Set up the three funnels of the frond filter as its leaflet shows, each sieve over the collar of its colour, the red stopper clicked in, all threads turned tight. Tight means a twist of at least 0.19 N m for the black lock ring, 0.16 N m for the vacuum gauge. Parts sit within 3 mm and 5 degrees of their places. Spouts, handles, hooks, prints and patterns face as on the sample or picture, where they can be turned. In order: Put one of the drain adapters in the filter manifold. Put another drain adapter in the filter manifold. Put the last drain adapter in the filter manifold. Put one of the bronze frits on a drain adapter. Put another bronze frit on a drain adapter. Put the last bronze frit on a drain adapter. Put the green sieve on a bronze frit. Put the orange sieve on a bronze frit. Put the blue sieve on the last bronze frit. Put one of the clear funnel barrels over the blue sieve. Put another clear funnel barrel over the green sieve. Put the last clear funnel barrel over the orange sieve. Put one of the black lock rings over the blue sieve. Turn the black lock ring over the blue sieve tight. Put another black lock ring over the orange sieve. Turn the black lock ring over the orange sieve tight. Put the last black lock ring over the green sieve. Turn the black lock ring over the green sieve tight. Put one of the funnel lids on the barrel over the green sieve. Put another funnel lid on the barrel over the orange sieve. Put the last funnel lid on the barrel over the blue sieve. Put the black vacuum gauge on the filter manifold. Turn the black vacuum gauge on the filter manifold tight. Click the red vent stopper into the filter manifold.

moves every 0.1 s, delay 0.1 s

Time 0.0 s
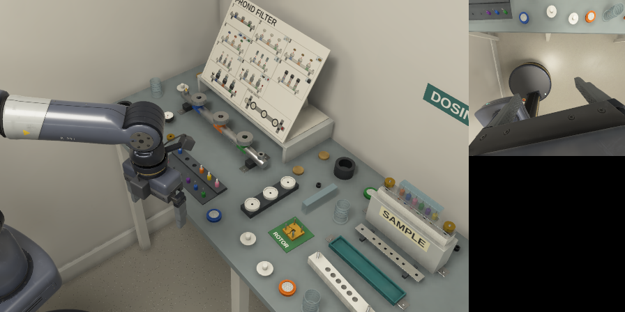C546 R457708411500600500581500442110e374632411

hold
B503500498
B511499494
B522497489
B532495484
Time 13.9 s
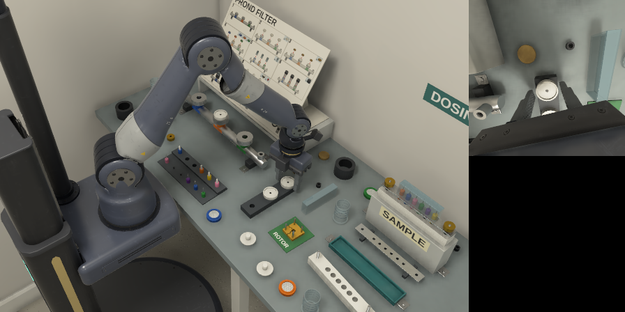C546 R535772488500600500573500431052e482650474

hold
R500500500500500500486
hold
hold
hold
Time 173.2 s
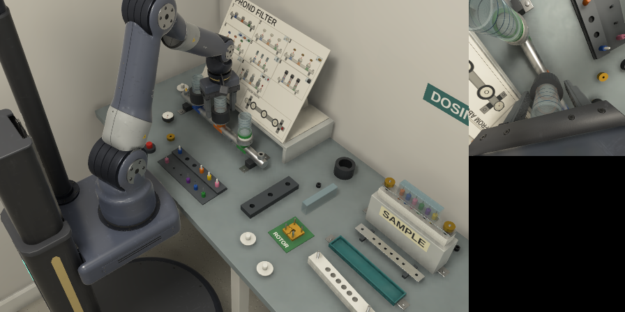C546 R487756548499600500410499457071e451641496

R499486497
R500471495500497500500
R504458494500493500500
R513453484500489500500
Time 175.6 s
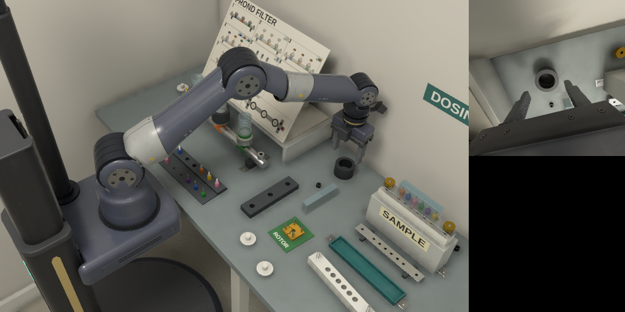C546 R578761502500600500569500428071e502674481

R499504500
hold
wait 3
R499499501
hold
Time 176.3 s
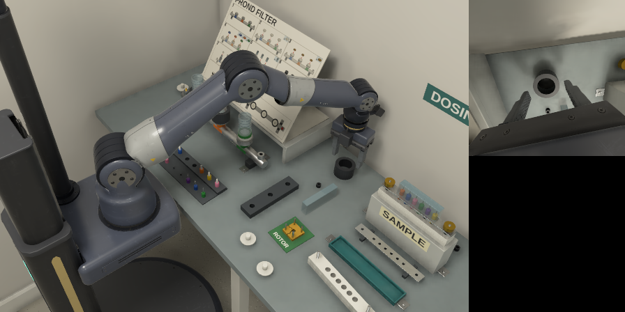C546 R579763502500600500573500431071e502675481

hold
hold
R498506499
R498514499
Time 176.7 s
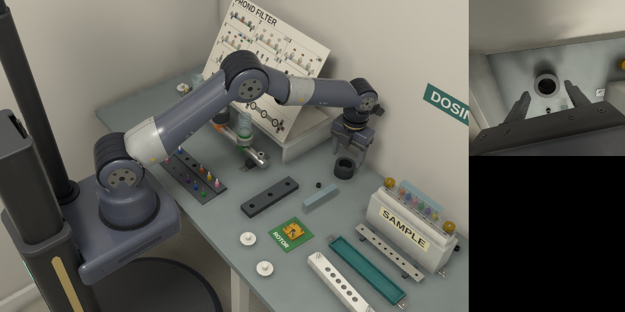C546 R578764502500600500573500431071e502675482

R499517499
R499516499
R499512499
R499508499
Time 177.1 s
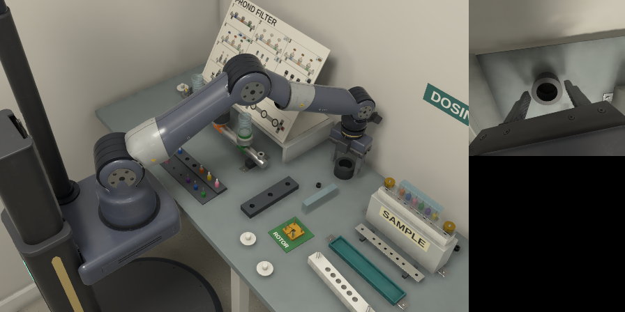C546 R578771502500600500573500431071e504677482

hold
R499500500
hold
hold
R499499499500500500479
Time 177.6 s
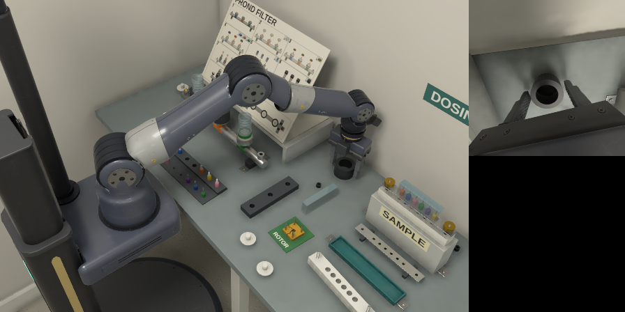C546 R578772502500600500573500431071e504678482

hold
hold
hold
R499498500
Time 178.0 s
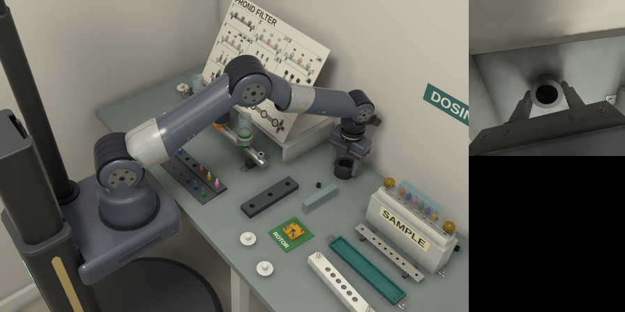C546 R578772502500600500573500431058e504678482

R499492500500498500500
R498484500500495500500
R495473499500487500500
R488464499500479500500
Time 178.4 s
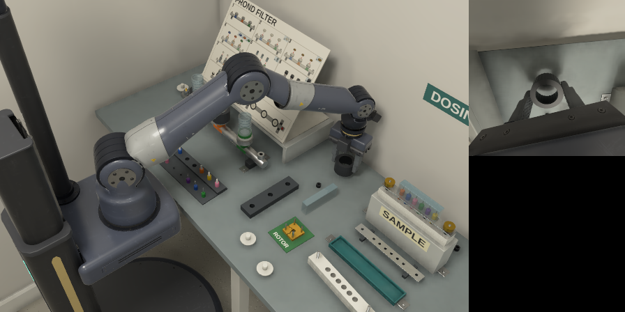C546 R577766502500600500579500439057e502674481

R477458499500471500500
R465460498500466501500
R456467497500461501500
R451473498500457501500
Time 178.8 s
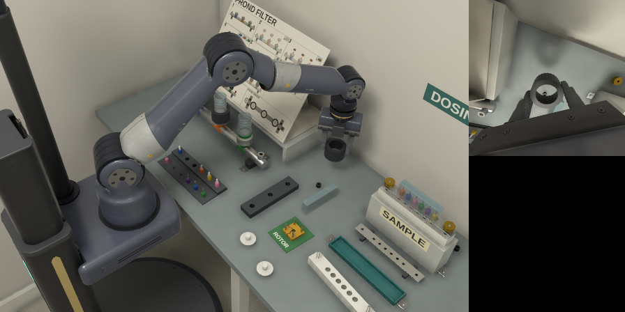C546 R566751502500600500597500477057e493662480

R449478501500454501500
R447480503500451501500
R448481507500450500500
R449480512500449500500
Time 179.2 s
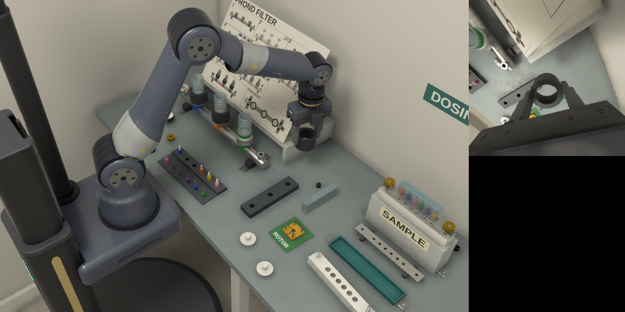C546 R544742503500600500589500545057e476646478

R451480517500449501500
R453481521500450501500
R454482525500453501500
R456483527500457501500
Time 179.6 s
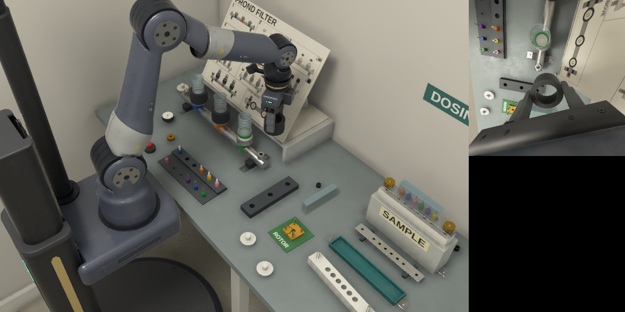C546 R523734511500600500534500594057e458637477

R460486526500461501500
R466491522500466501500
R477498515501472501500
R487502509501477500500
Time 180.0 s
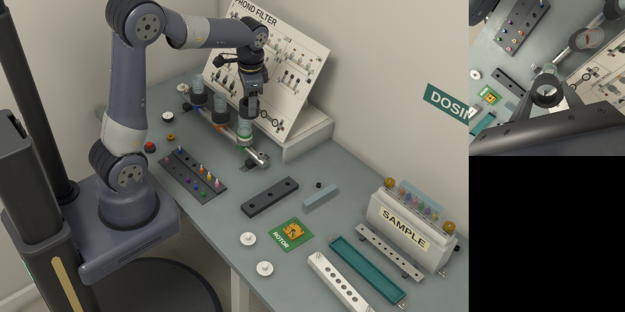C546 R507729522500600499478501598057e447634476

R495503503500487500500
hold
hold
hold
hold
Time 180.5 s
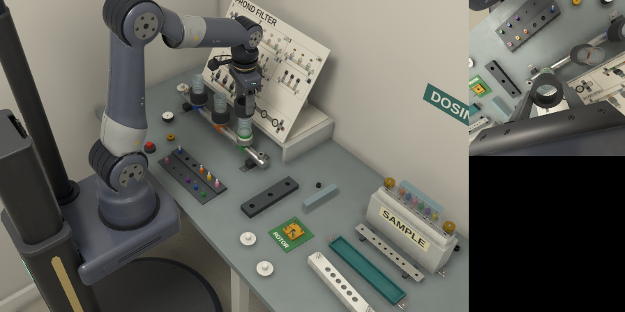C546 R505730524500600500463500593057e446633477

hold
R501500499
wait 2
R500499499
hold
R500500499
R500506500
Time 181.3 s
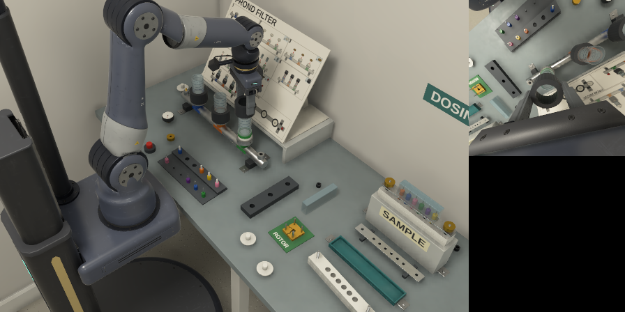C546 R505730523500600500463500593057e446633477

R500512500
R500517500
R500520499
R500517499
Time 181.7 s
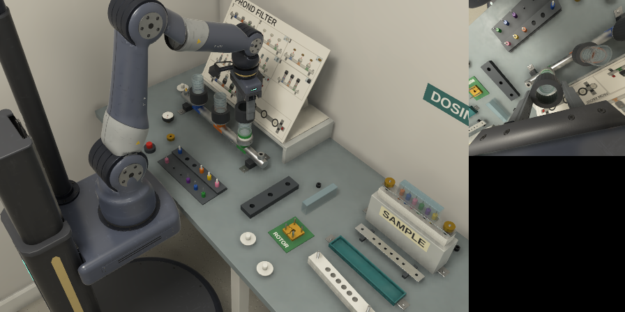C546 R505736524500600500463500593057e448634478

R500513499
R499506499
hold
hold
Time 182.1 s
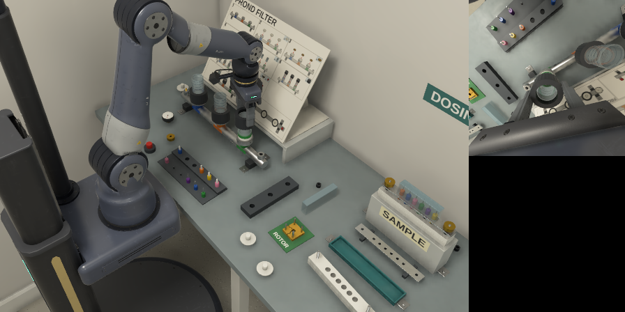C546 R505741523500600500463500593057e450635480

R500500499
hold
R500501500
R501502500
R501504500
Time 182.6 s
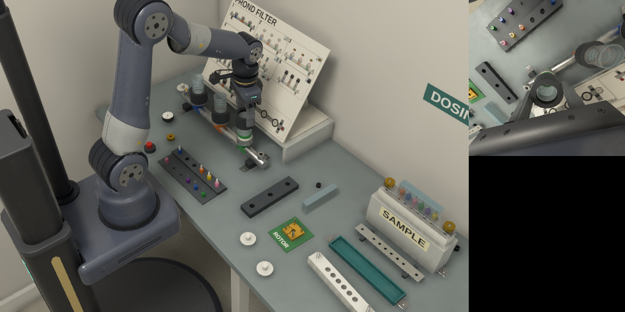C546 R505741524500600500463500593057e451635480

R500504500
R499504499
R500503499
R500502499
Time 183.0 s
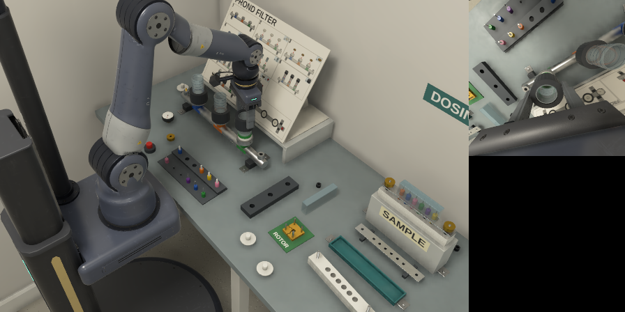C546 R505743524500600500463500593057e452636481

hold
hold
hold
R500504499
R500510499
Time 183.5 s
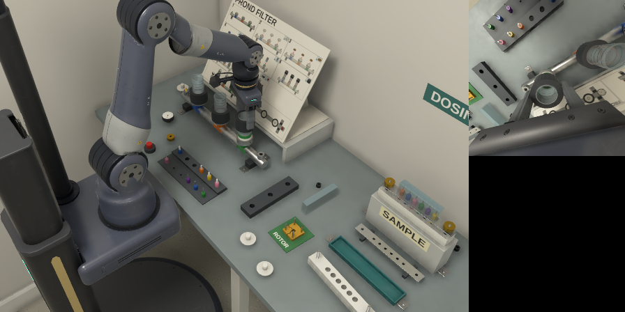C546 R505744524500600500463500593057e452636481

R499514499
R499516500
R500514500
R500512499
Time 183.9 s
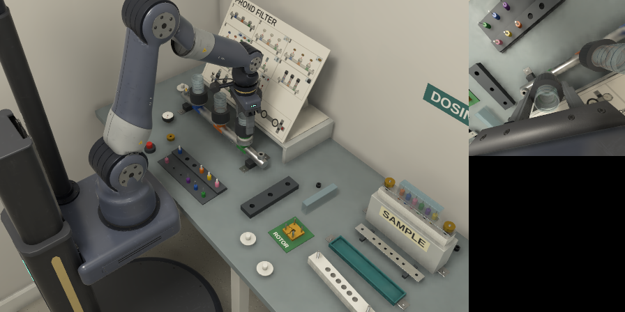C546 R505749524500600500463500593057e454637483

R499509499501500500500
R499506499
R500503499
R500502499500501500500
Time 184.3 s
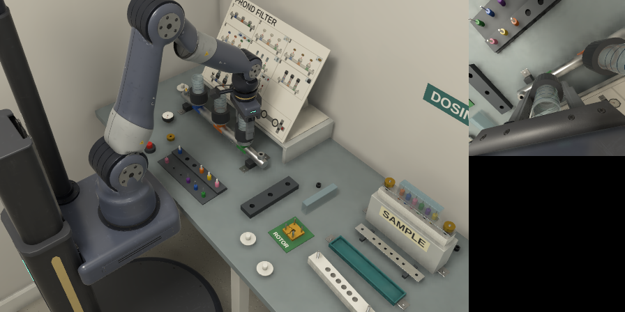C546 R505754524500600500463500593057e457638485

R500501500500510500500
R499500500500521500500
R499499500500534500500
R499499500500546500500
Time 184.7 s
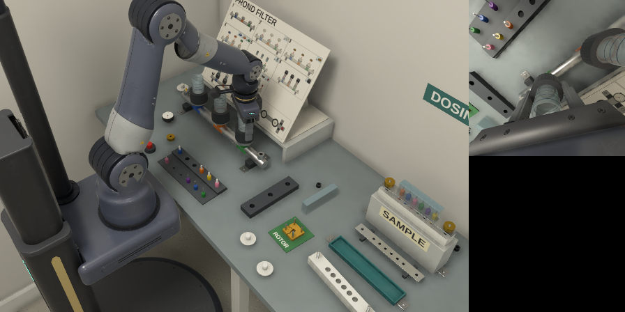C546 R505755523500600500478500598057e457638485

R499499500500552500500
R499499500500553500500
R499499500500554500500
R499499500500554500500
